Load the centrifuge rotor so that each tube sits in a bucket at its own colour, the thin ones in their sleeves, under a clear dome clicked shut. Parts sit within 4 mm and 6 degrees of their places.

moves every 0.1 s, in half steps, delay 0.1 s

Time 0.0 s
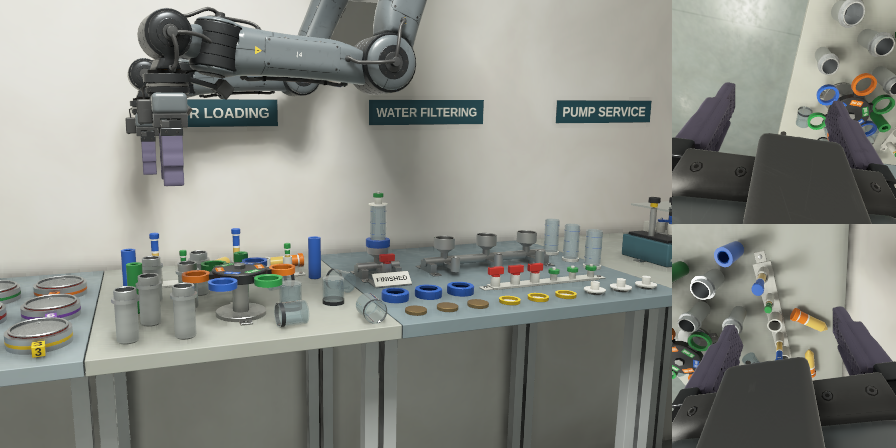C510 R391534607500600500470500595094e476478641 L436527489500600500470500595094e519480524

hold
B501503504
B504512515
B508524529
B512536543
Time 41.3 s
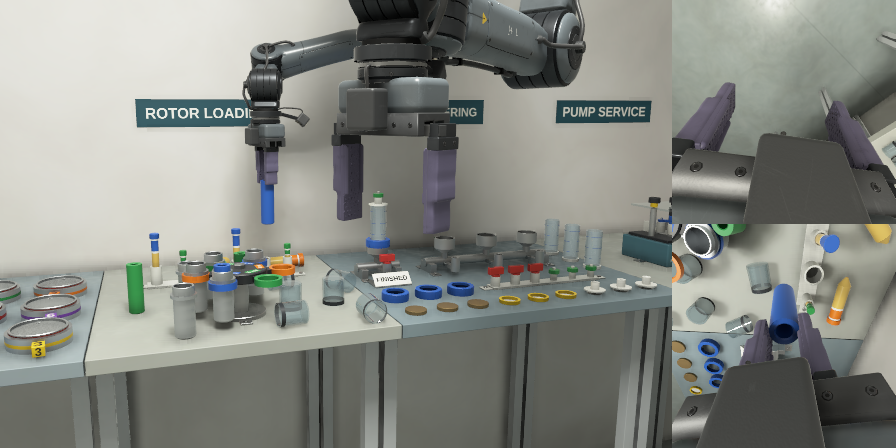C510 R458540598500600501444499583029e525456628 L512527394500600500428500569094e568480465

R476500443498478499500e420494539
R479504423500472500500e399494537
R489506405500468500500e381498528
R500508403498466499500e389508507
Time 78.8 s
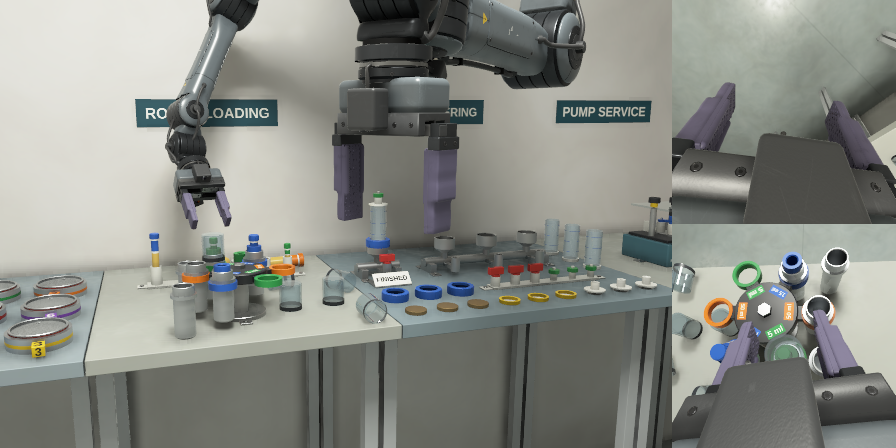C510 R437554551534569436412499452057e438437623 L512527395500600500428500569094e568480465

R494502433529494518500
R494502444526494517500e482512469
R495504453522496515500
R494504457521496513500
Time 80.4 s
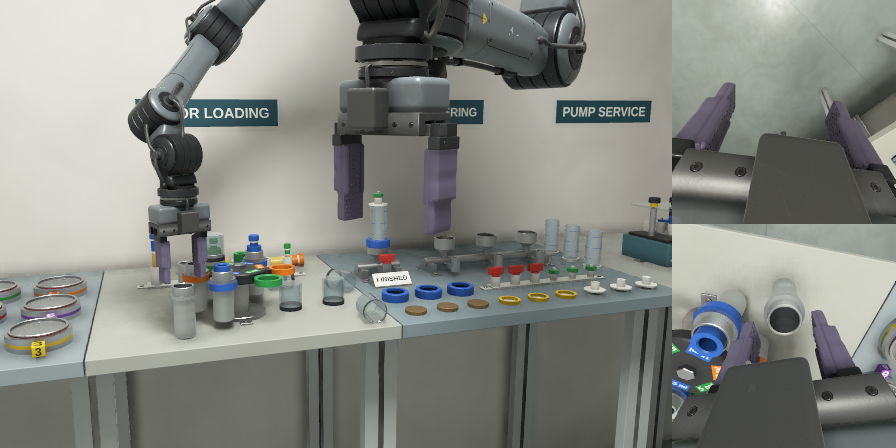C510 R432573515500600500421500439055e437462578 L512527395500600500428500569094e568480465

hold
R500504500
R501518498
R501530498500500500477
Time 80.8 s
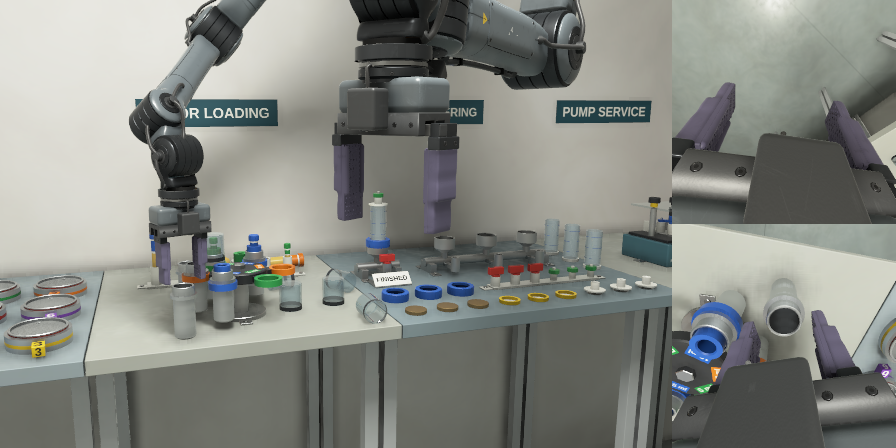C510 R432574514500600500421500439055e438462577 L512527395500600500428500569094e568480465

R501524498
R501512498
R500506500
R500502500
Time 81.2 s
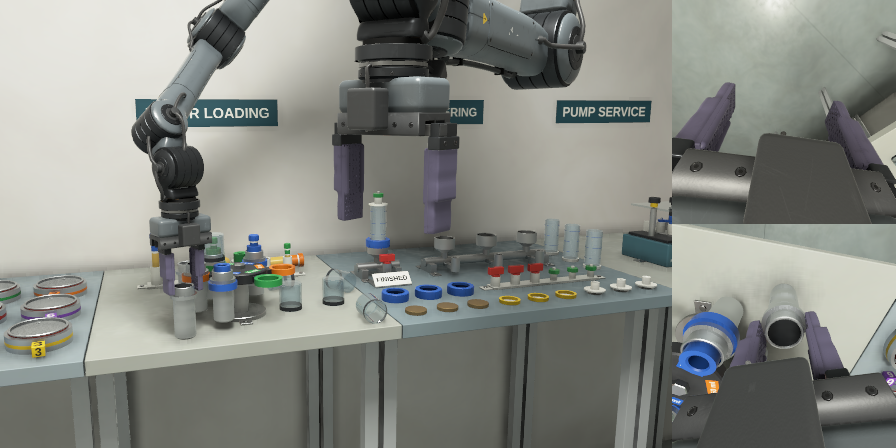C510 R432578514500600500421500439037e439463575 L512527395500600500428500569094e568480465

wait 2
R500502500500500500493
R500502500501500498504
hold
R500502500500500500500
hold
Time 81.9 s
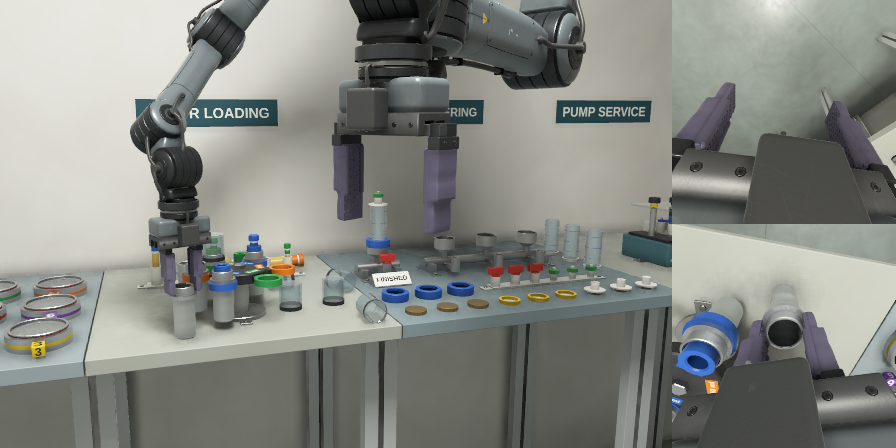C510 R432578514500600500421500439037e439463575 L512527395500600500428500569094e568480465

hold
R499480502
R501458503500498500500
R501434503500496500500
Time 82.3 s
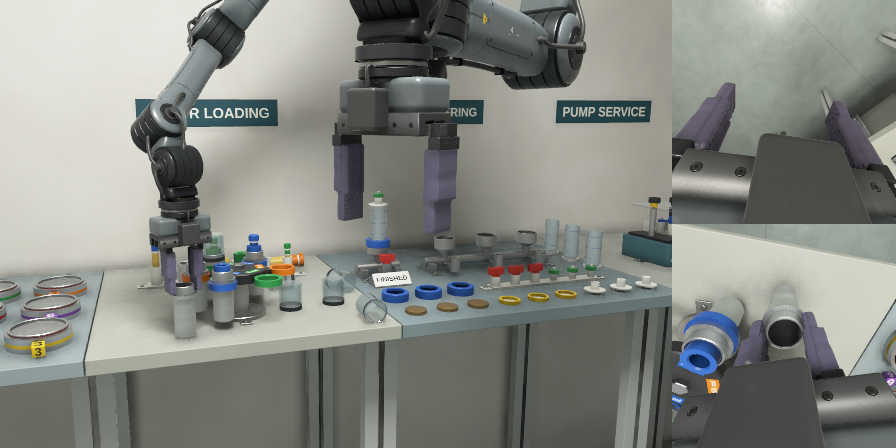C510 R432575514500600500421500439037e437462577 L513527394500600500428500569094e568480465

R507416503500494500500
R515406506500494500500
R522408511500492500500e475466529
R536416517501492498500
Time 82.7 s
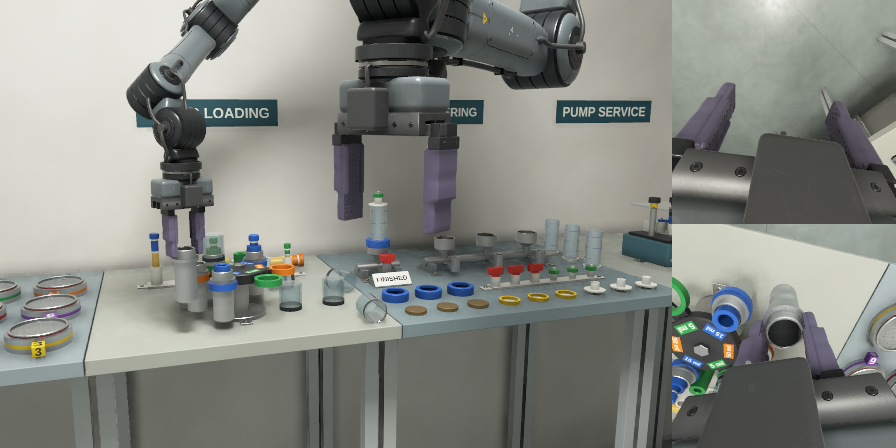C510 R434556515500600500424499436037e432455585 L512527395500600500428500569094e568480465

R550428525501494498500
R560452528500494500500
R560474528500494500500
R549490524501496498500
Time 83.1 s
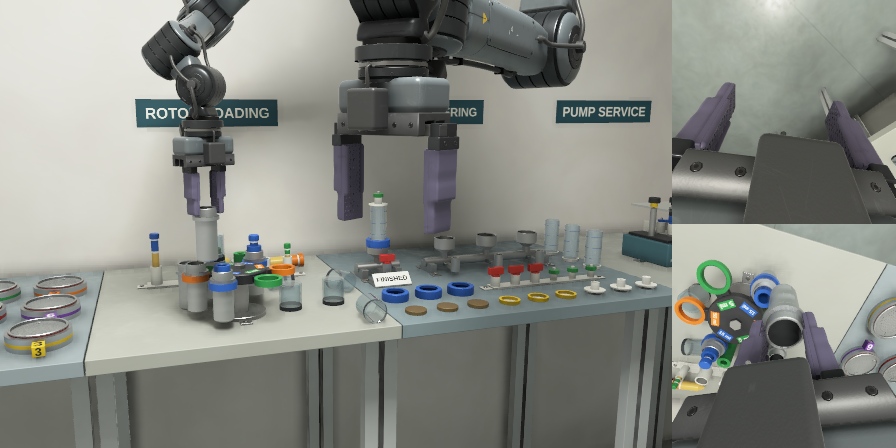C510 R445543521499600499427499432037e431452591 L512527395500600500428500569094e568480465

R540498518501496498500
R549504524500496500500
R563510530500494500500
R566524533500494500500
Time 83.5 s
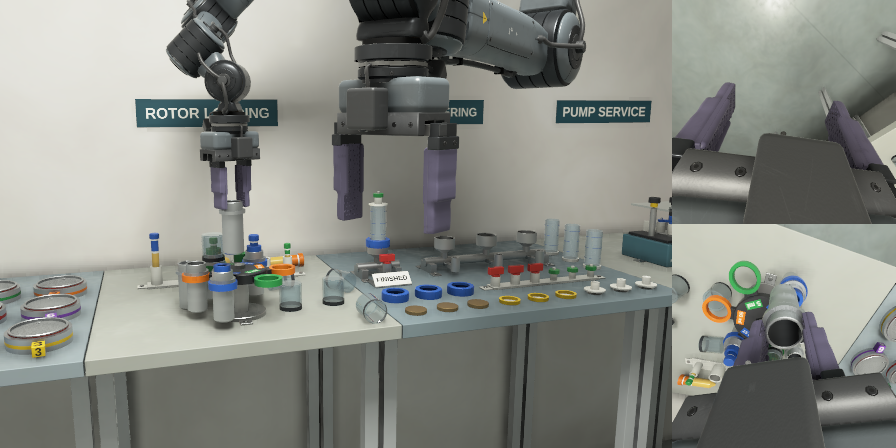C510 R456542526500600500429500429037e434454595 L512527394500600500428500569094e568480465

R560538528500494500500
R540540518
R516536509500498500500
R501520503
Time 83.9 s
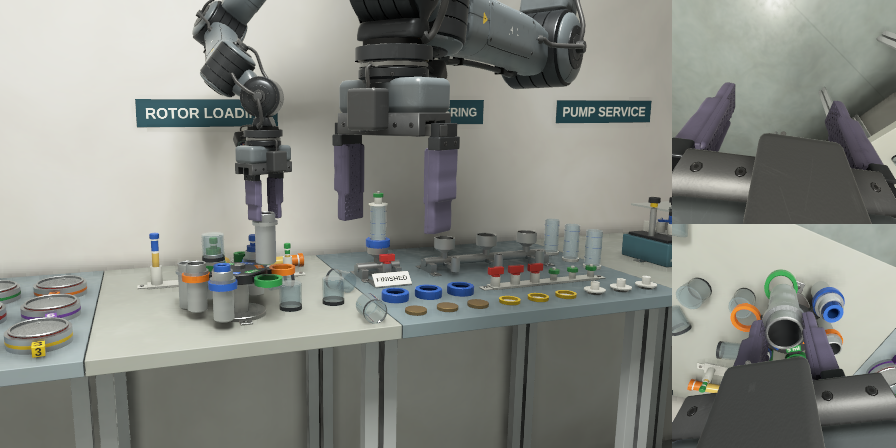C510 R468550531500600500432500427037e438457597 L513527395500600500428500569094e568480465

hold
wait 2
R500500500
hold
R500506500
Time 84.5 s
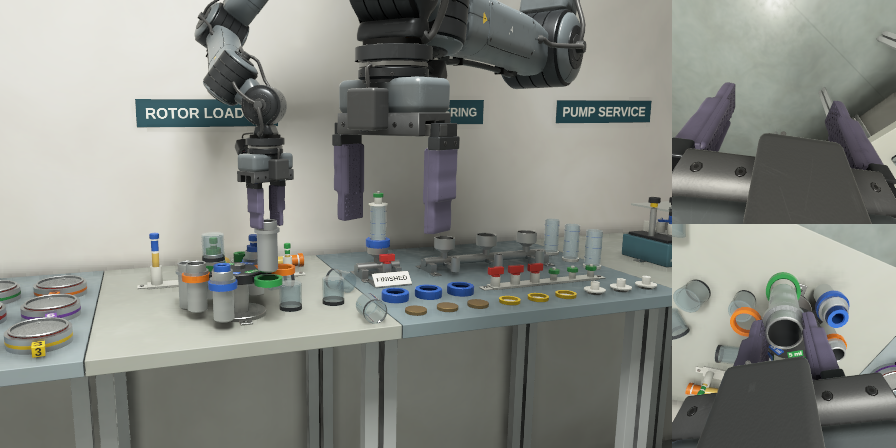C510 R467552531500600500432500426037e438457597 L512527395500600500428500569094e568480465

R501518498
R501530498
R502536501
R499548502
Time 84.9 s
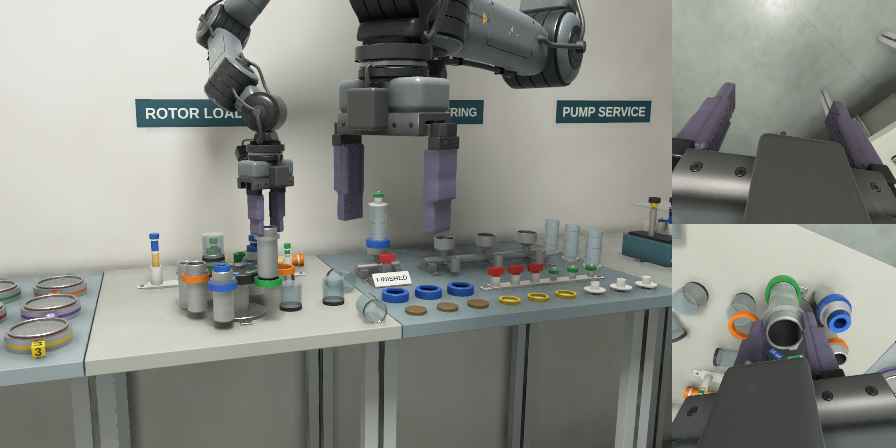C510 R468557531500600500432500426037e439459597 L512527395500600500428500569094e568480465

R500562500
R500562500
R500552500
R500536500500500500514
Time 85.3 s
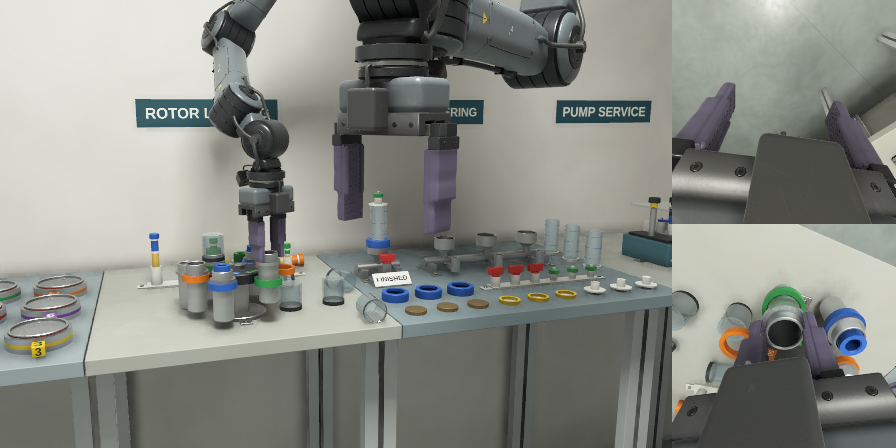C510 R468570531500600500432500426037e442462594 L513527395500600500428500569094e568480465

R500518500
R500506500
hold
hold
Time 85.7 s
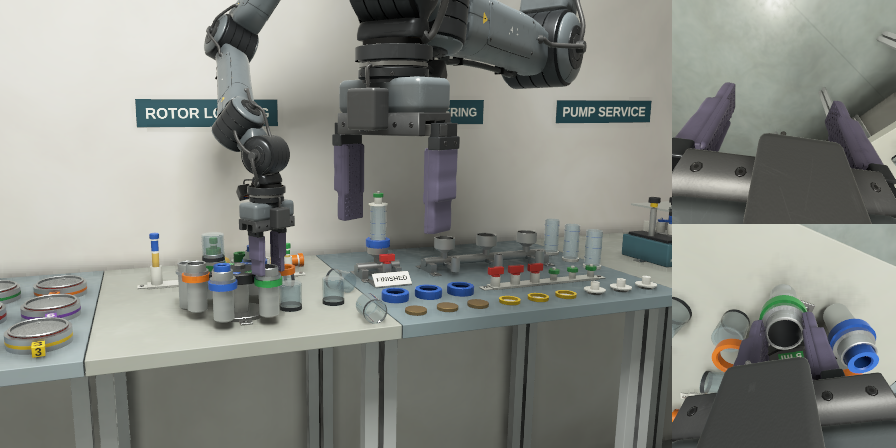C510 R468574531500600500432500426045e443463593 L512527395500600500428500569094e568480465

hold
hold
hold
R500476500
R499452504500500500497e483482510
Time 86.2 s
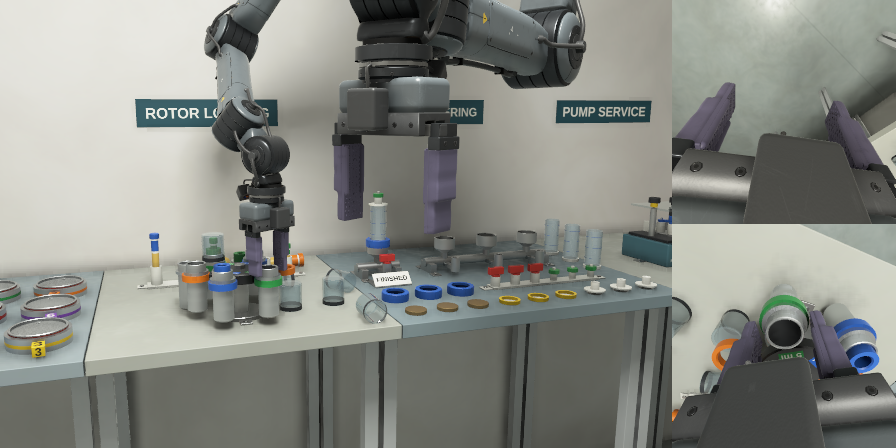C510 R468572531500600500432500426051e443463594 L513527395500600500428500569094e568480465

R491432518
R481424537
R470444565
R461470586
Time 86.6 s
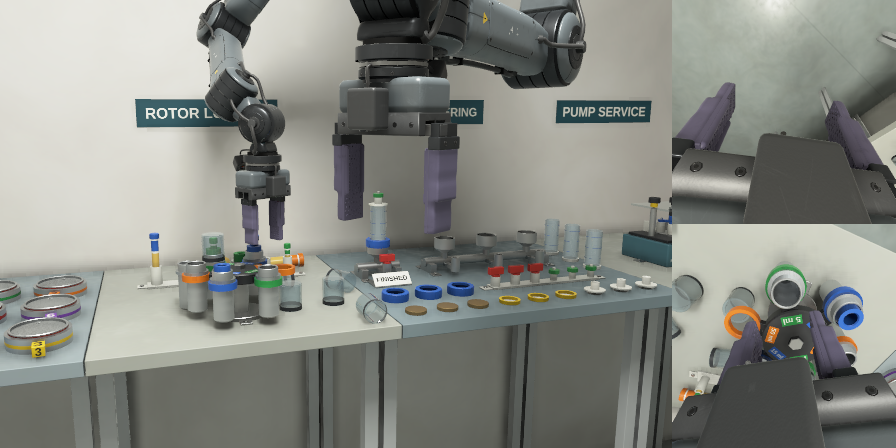C510 R464557539500600500432500427048e437453603 L512527394500600500428500569094e568480465

R458488595
R457498597
R455508596
R456518592
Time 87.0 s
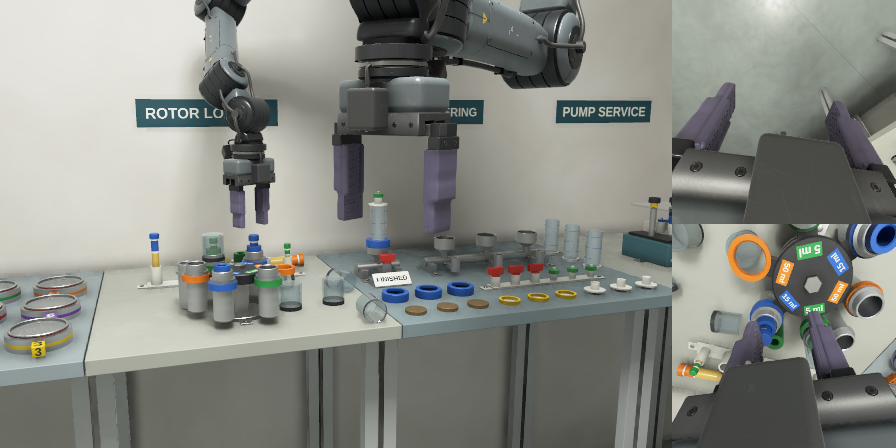C510 R454557561500600500432500427048e434438617 L512527395500600500428500569094e568480465

R467542573
R477564551
R490564526
R494548509
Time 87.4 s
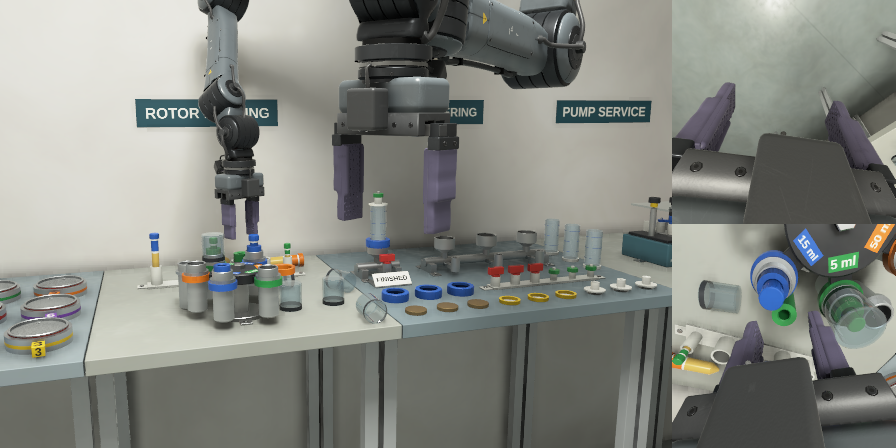C510 R449568573500600500432500426048e436438619 L513527395500600500428500569094e568480465

R500524500
hold
R499500502
hold
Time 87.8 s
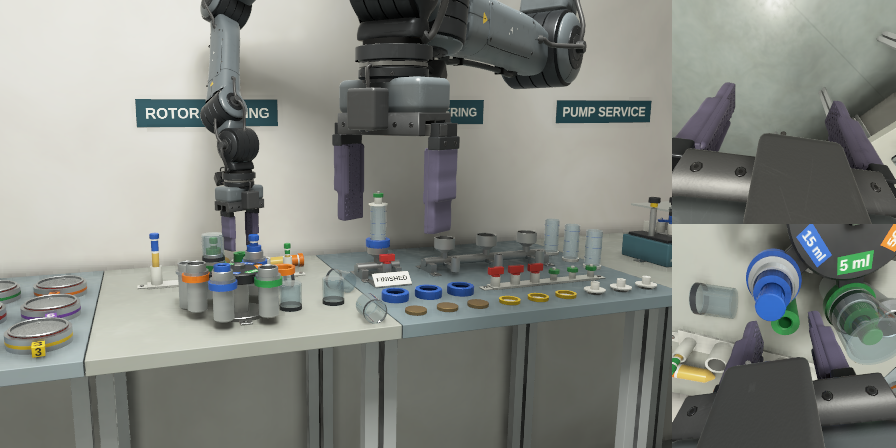C510 R448571573500600500432500426048e437440619 L512527395500600500428500569094e568480465

R500502500
R500512500
R498522499500500500476
R499520497
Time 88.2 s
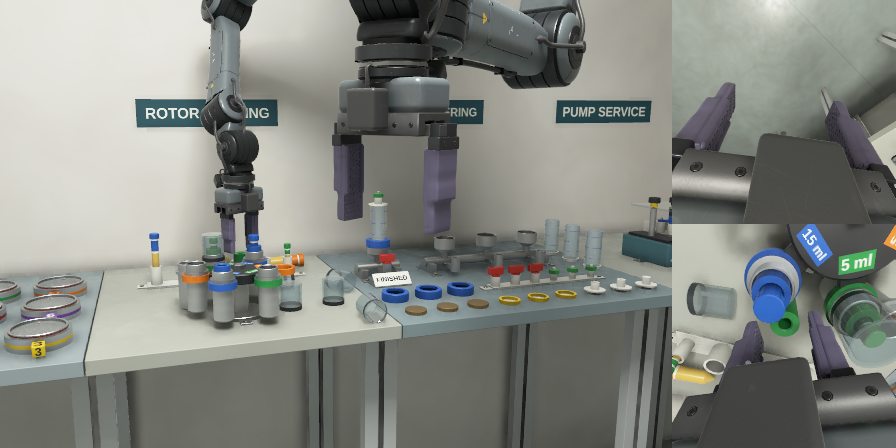C510 R448574573500600500432500427048e438442618 L512527395500600500428500569094e568480465

R501512498
hold
hold
R500500500
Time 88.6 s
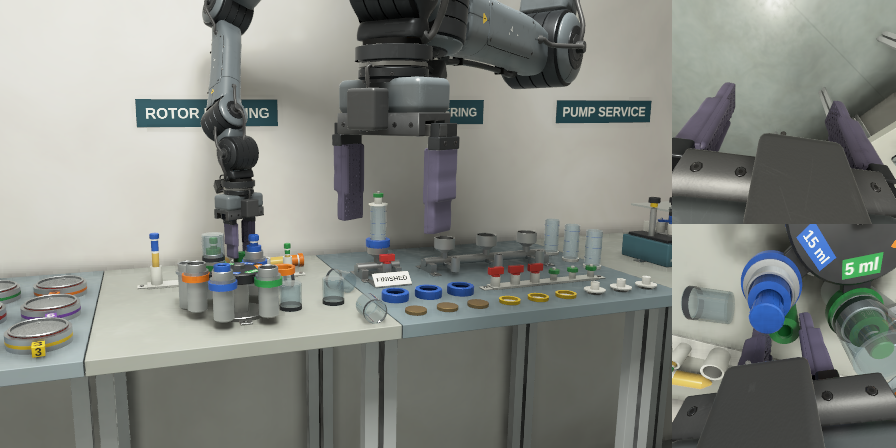C510 R448576573500600500432500427030e438444617 L512527395500600500428500569094e568480465

hold
hold
R500500500500500500493
R500500500500500500504
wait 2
R500478500500498500500
R500452500
R497428501500498500500
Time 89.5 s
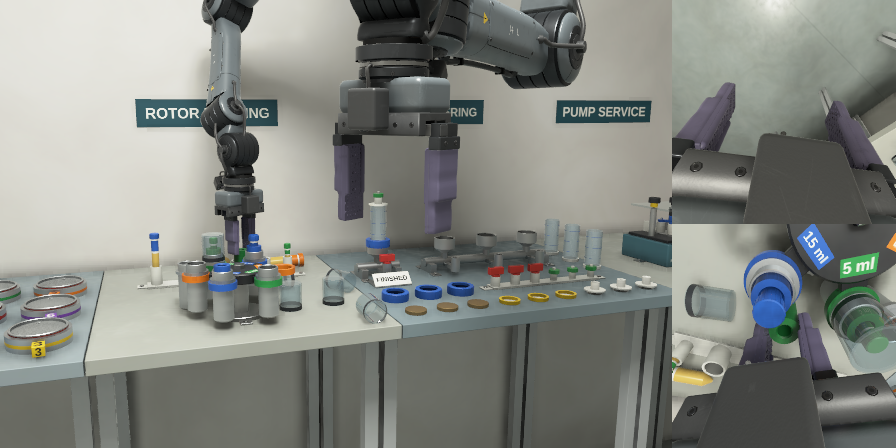C510 R448570573500600500433500426029e437440619 L512527395500600500428500569094e568480465

R499410502500496500500
R500400500500494500500
R501398498500494500500
R505400487500494500500
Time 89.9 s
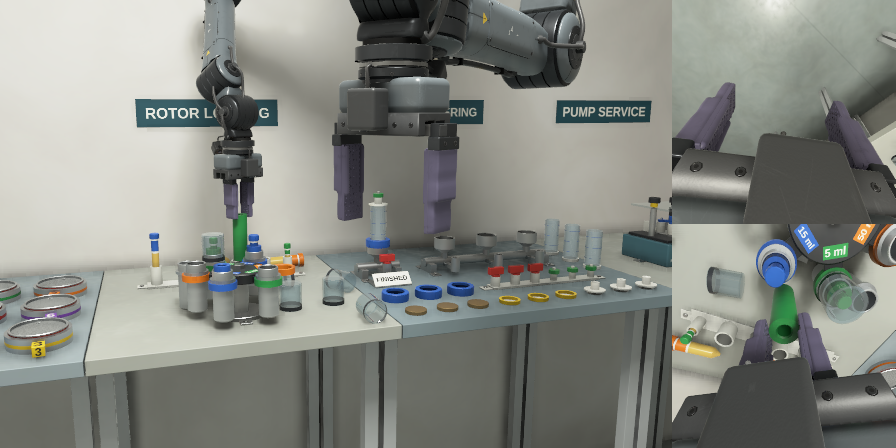C510 R448549573499600500436500423029e432424624 L512527395500600500428500569094e568480465

R511408472501494498500
R524438445501494498500
R538468422500494500500
R544488408500494500500e493582448
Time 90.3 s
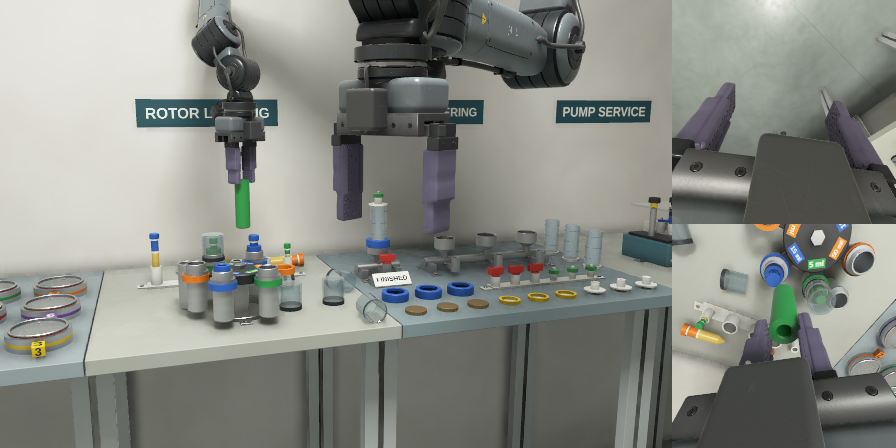C510 R453535562500600500439500420029e431423622 L512527395500600500428500569094e568480465

R544498406500494500500e493592431
R543502403500494500500
R544504408500494500500
R537522418500494500500
